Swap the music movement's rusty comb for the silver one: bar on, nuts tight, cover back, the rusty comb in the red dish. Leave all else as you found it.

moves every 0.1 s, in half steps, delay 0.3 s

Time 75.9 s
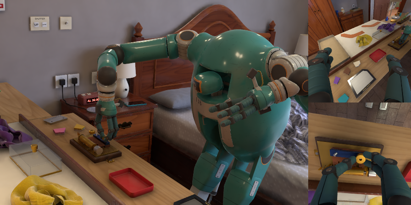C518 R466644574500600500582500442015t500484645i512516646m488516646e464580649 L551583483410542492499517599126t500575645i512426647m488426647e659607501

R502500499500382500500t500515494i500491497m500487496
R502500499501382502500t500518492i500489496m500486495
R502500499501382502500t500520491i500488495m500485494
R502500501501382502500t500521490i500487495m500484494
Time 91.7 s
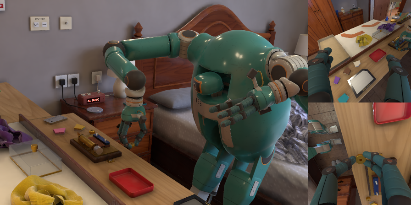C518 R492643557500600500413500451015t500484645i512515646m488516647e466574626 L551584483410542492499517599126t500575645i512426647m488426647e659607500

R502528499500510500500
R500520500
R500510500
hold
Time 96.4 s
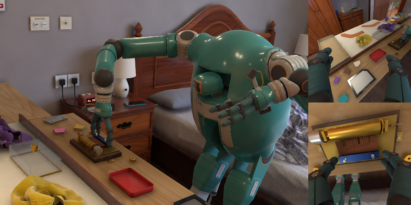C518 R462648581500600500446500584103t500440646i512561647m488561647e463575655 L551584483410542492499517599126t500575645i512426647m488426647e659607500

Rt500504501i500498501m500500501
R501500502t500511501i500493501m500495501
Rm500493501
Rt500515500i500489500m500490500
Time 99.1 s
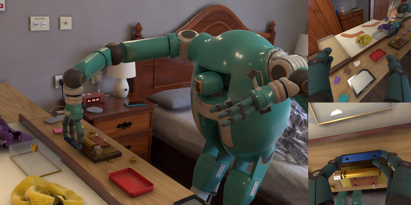C518 R438646562501600500446500584081t500449646i512556646m488539647e465576631 L551584483410542492499517599126t500575645i512426647m488426647e659607500

R500520500t500504500i500489501m500505500
R500510500t500504500i500490501
Rt500507500i500487500m500501500
Rt500510500i500484500m500497500
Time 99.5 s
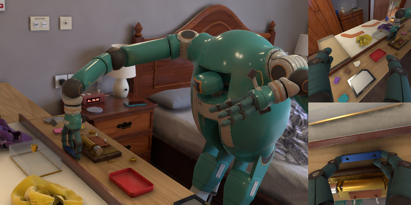C518 R438654561500600500446500584084t500448645i512556646m488542647e467580629 L551584483410542492499517599126t500575645i512426647m488426647e659607500

Rt500514500i500482500m500494500
R500504500t500511500i500487500m500496500
Rt500503500i500496500m500499500
Rt500499500i500501500m500502500
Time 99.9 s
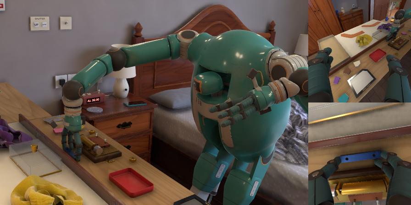C518 R438655561500600500446500584085t500447645i512555646m488544646e467581628 L551584483410542492499517599126t500575645i512426647m488426647e659607500

Rt500497500i500502500m500504500
Rt500496500i500503500m500505500
Rt500495500i500504500m500506501
Rt500491500i500510500m500520500
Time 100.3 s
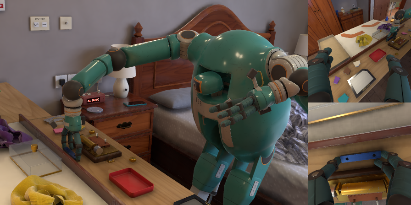C518 R438655562500600501446499584087t500446645i512557646m488544646e467581628 L551584483410542492499517599126t500575645i512426647m488426647e659607500

Ri500507500m500523500
Rt500495500i500503500m500523499
Ri500497500m500515498
hold
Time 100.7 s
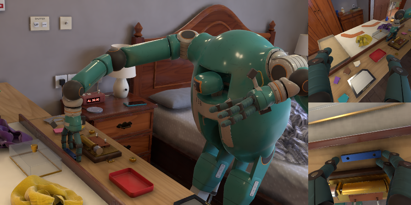C518 R438655561500600500446500584101t500440645i512563646m488553647e467581628 L551584483410542492499517599126t500575645i512426647m488426647e659607500

Rm500497501
R500498500i500497501m500492501
R500488500i500496501m500491501
R502474499t500505501i500494501m500496501
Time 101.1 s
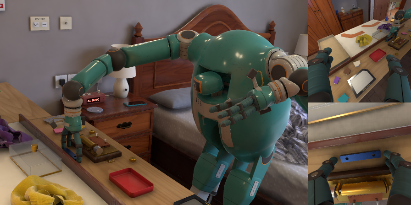C518 R438656562500600500446500584114t500436645i512564646m488572645e467581628 L551584483410542492499517599126t500575645i512426647m488426647e659607500

R505448503t500511502i500492502m500495503
R508430508500498500500t500500501i500501500m500498500
R524426520500494500500t500497500
R542432534500492500500t500494499m500500499
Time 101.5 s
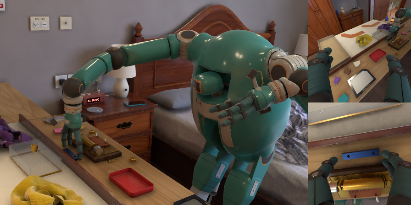C518 R438651561500600500446500584106t500438646i512560647m488564646e466579629 L551584483410542492499517599126t500575645i512426647m488426647e659607500

R561456550499492498500
R576484560501492498500
R574508559502494499500
R560518546500494500500
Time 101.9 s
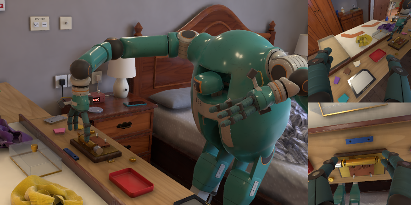C518 R445636567499600499442500582106t500438646i512561647m488561647e463571638 L551584483410542492499517599126t500575645i512426647m488426647e659607500

R537526529501496498500
R518526514501498498500
hold
hold
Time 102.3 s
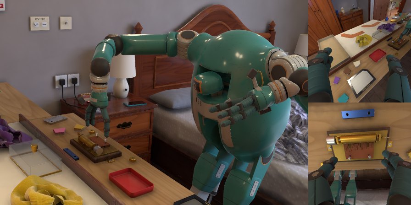C518 R459638579499600499439500579107t500437646i512561647m488562647e462570653 L551584483410542492499517599126t500575645i512426647m488426647e659607500

R500502500
hold
hold
hold
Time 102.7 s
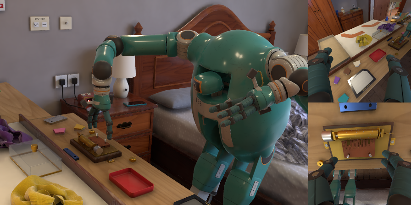C518 R461640580500600500438500579107t500437646i512561647m488562647e462571654 L551584483410542492499517599126t500575645i512426647m488426647e659607500

R500508500
R500518500
R499530498
R498538499
R500534500
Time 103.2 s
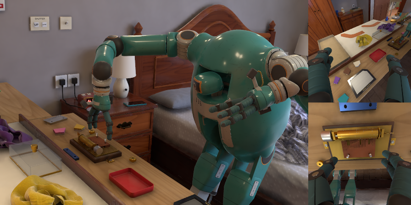C518 R461641580500600500438500579107t500437646i512561647m488562647e462572654 L551583483410542492499517599126t500575645i512426647m488426647e659607500

R500522500
R500510500
R500504500
hold
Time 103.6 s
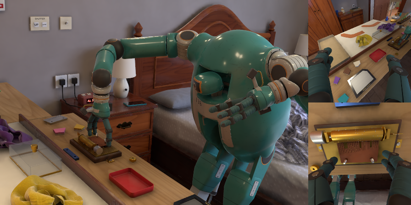C518 R461648580500600500438500579107t500437646i512561647m488562647e463575653 L551584483410542492499517599126t500575645i512426647m488426647e659607500

Rt500505500i500496500m500495500
Rt500506500i500495500
Ri500495500m500494500
Ri500494500m500494500
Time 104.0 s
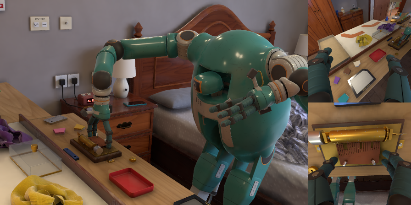C518 R461649580500600500438500578108t500437646i512562647m488562646e463576653 L551584483410542492499517599126t500575645i512426647m488426647e659607500

Ri500494501m500494501
Ri500494501m500493501
Ri500494501m500493501
Rt500497500
Ri500495500
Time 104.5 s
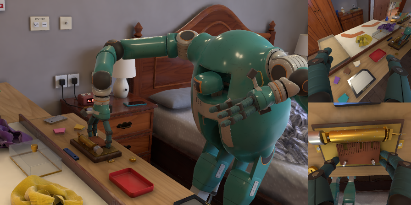C518 R460649580500600500438499579097t500442646i512556646m488557646e463576653 L551584483410542492499517599126t500575645i512426647m488426647e659607500

Ri500495500m500495500
Ri500495500m500495500
Ri500499500m500494500
Rm500494500
Rm500494500
Rt500506500i500497501m500497501
Rt500512501i500492501m500493501
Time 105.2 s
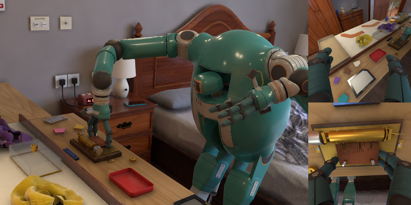C518 R460649580499600501438499579096t500439646i512553646m488552646e463576653 L551584483410542492499517599126t500575645i512426647m488426647e659607500

Rt500517501i500488501m500489501
Ri500487500m500487500
Rt500515500i500486500m500485500
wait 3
R502492499
R502482499
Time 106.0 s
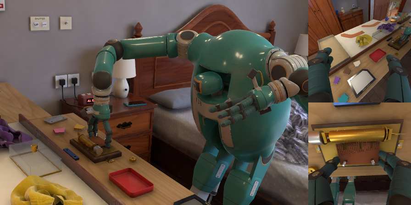C518 R460649580499600501438499579091t500444646i512552646m488551646e463576653 L551584483410542492499517599126t500575645i512426647m488426647e659607500

R500472500
R501466498
R505458495e498474499
R510452485
R527456453
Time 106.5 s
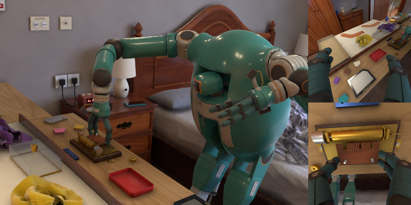C518 R460646580500600500438500579091t500443646i512551647m488551646e463574653 L551584483410542492499517599126t500575645i512426647m488426647e659607500

R542468426
R552482407500498500500
R557492397
R560498394
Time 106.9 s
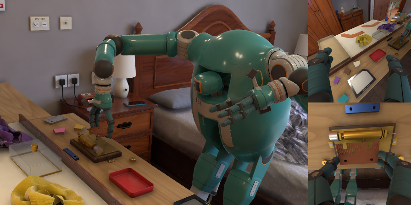C518 R463637575500600500438500579091t500443646i512551647m488551646e462570650 L551583483410542492499517599126t500575645i512426647m488426647e659607500

R562498394
R562498392
R560500394499500498500
R558502399
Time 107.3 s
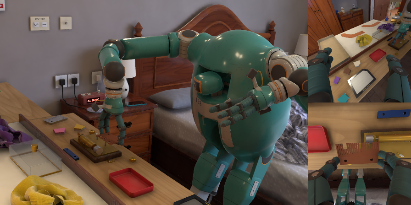C518 R476635553500600500437500578091t500443646i512551647m488551646e466572627 L551584483410542492499517599126t500575645i512426647m488426647e659607500

R554508409
R542518426
R530530444
R518532466
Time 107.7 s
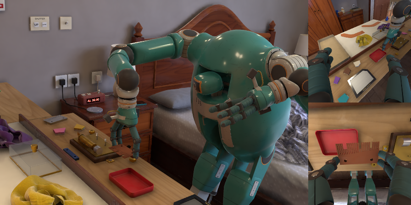C518 R489635530501600501438500578091t500443646i512551647m488551646e477573604 L551584483410542492499517599126t500575645i512426647m488426647e659607500

R508530485
R503518495
hold
hold
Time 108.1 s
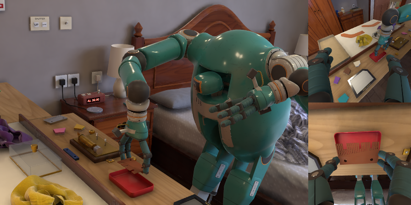C518 R496641517500600500437500578091t500443646i512551647m488551646e489575591 L551584483410542492499517599126t500575645i512426647m488426647e659607500

hold
hold
R496508501501500502500
R494518500
R494530500501500502500
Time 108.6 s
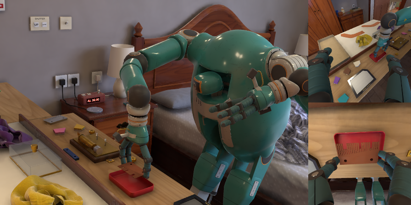C518 R497643517500600500437500578091t500443646i512551647m488551646e490576591 L551584483410542492499517599126t500575645i512426647m488426647e659607500

R494534500
R496532499502502501500
R500526500
R502522499
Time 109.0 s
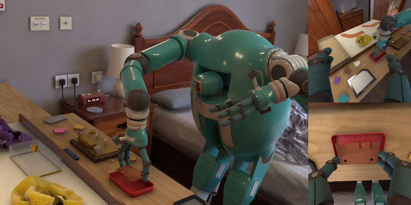C518 R496646517499600500437499578091t500443646i512551647m488551646e491578590 L551584483410542492499517599126t500575645i512426647m488426647e659607500

R498518501
R500510500
hold
hold
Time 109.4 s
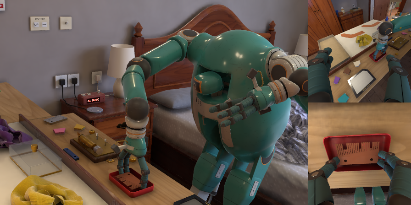C518 R495653517499600501438498578091t500443646i512551647m488551646e493581589 L551584483410542492499517599126t500575645i512426647m488426647e659607500

R500504500t500512501i500491500m500490500
Rt500504500i500497500m500497500
Rt500499500i500501500m500501500
Rt500498500i500502500m500502500
Rt500497500i500504500m500503500
Rt500496500i500505500m500505500
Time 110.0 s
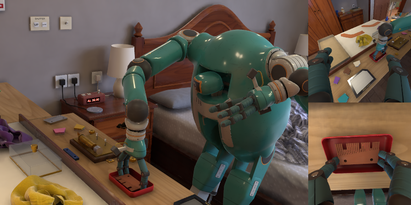C518 R495654516498600501438498578092t500442645i512551646m488551646e494582589 L551584483410542492499517599126t500575645i512426647m488426647e659607501

hold
Ri500505500m500505500
Rt500496500i500505500m500505500
Rt500495499i500506500m500506500
Rt500494499
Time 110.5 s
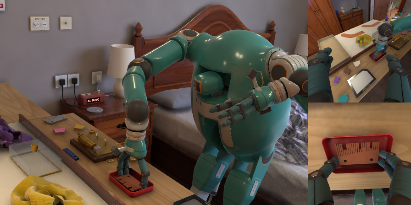C518 R495654516498600501438498578096t500440646i512553647m488553646e494582589 L551584483410542492499517599126t500575645i512426647m488426647e659607500

R499504502i500506499m500507499
R499502502t500493498i500507499
R499490502t500492498m500507499
R499472502t500490498i500512499m500512499
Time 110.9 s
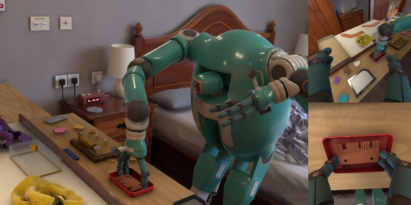C518 R495654516498600501438498578096t500440646i512554647m488554647e494582589 L551584483410542492499517599126t500575645i512426647m488426647e659607500

R497442503498500499500t500488497i500514498m500515498
R491422511496502499500i500514498m500514498
R477426531489510505500t500499499i500504499m500504499
R464442551482516511500t500505502i500496501m500496501
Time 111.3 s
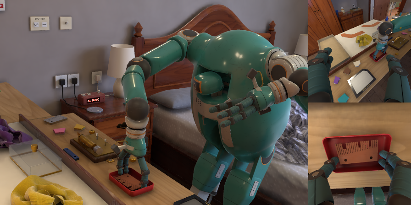C518 R495652517498600502438498578100t500439646i512556647m488556647e493580589 L551584483410542492499517599126t500575645i512426647m488426647e659607500

R457452563476518513500t500507502i500494501m500494501
R450458576470520519500m500495501
R444466586466522522500
R439472597464526520500
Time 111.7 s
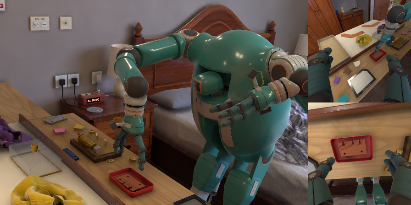C518 R490636523494600493443502582118t500432644i512567646m488567646e480573600 L551584483410542492499517599126t500575645i512426647m488426647e659607500

R435476603462528519500i500499500
R430480608467528517500
R426486609476528513500
R424490608484530509500
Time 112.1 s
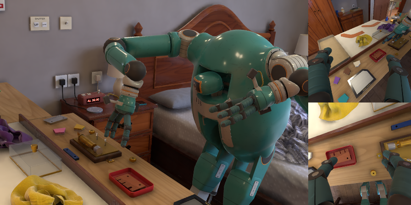C518 R479629538479594473455515588109t500436645i512563647m488563647e465569628 L551584483410542492499517599126t500575645i512426647m488426647e659607501

R426494607489530505500
R425496605494530502500
R423500606498532501500e522466589
R423502606499532498500
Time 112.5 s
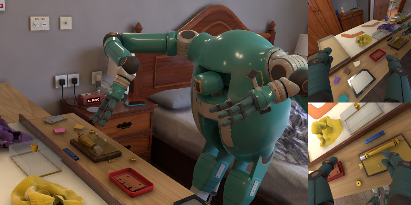C518 R461625564459582460475532591108t500437645i512562646m488562647e462568659 L551584483410542492499517599126t500575645i512426647m488426647e659607501

R423504606502530493500
R421506606503530487500
R421512604503530481500
R421518604505530472500
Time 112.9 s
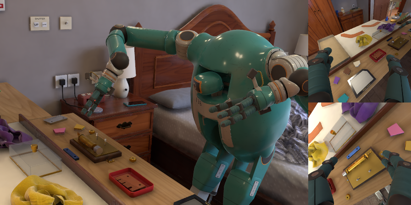C518 R444624588450581468497535594108t500437645i512562646m488562647e467561680 L551584483410542492499517599126t500575645i512426647m488426647e659608500

R421520604507530463500
R423524598509528458500
R427528590511526456500e485512475
R435534582509524458500
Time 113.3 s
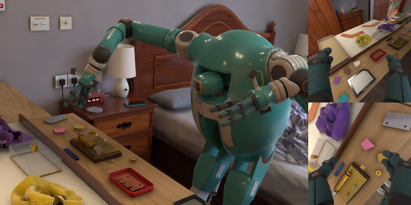C518 R426627612457589481524531592108t500437645i512562646m488562647e473555691 L551583483410542492499517599126t500575645i512426647m488426647e659607500

R441536574510522462500
R456546560509518473500
R469550539507512486500
R482548526505508495500
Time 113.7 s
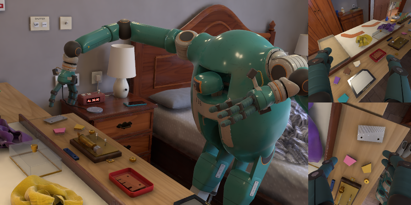C518 R410633632486599494549512586108t500437645i512562646m488562647e471558687 L551583483410542492499517599126t500575645i512426647m488426647e659607500

R490538515
R494522508
R499508502
R500502500500502500500
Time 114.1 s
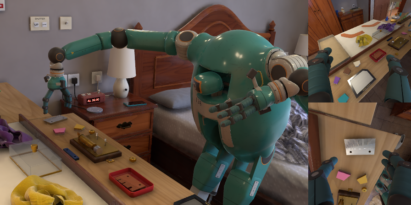C518 R404644642500600499558500581108t500437645i512562646m488562647e467566678 L551584483410542492499517599126t500575645i512426647m488426647e659607500

hold
R500500500
hold
hold
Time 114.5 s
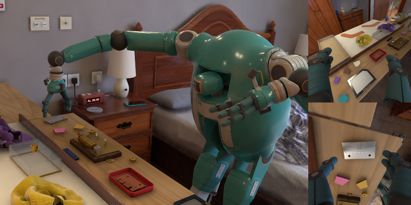C518 R403646643500600500559500581108t500437645i512562646m488562647e467568677 L551583483410542492499517599126t500575645i512426647m488426647e659607500

R501508498
R503518497
R505532496
R505538496
R505536496500502500500
R501524498
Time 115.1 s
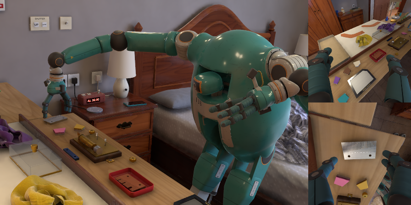C518 R403648643500600500559500581108t500437645i512562646m488562647e466569677 L551584483410542492499517599126t500575645i512426647m488426647e659607500

R500512500
hold
hold
R501504502t500504500i500495500m500495500
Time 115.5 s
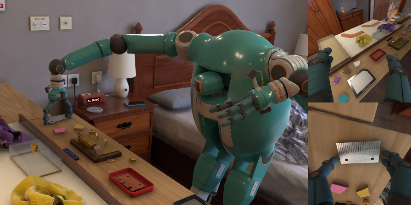C518 R404655642500600500560500580108t500437645i512562646m488563646e466572676 L551584483410542492499517599126t500575645i512426647m488426647e659607500

Ri500494500
Rt500504500m500494500
Rt500503500i500494500m500494500
Ri500493501m500493501
